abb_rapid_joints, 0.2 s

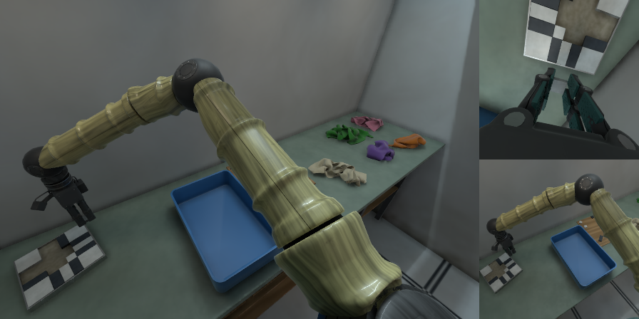R joints 111 6 56 82 -62 -64 -41, 793 132 133, 0 0 -100, 97 24 0, 25. Torso joints 663. Base. Camera 122 -49 706, 66 -46 -60, -57 -82 0
MoveAbsJ [111.3,5.8,55.6,81.9,-61.8,-63.8,-41.0], vmax, fine, tool0;
g_MoveTo 25.5;
Set_torso [663.1];
Set_base [0.0,0.0,0.0];

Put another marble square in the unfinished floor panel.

MoveAbsJ [109.1,0.7,55.8,77.2,-61.1,-63.2,-40.7], vmax, fine, tool0;
g_MoveTo 19.7;
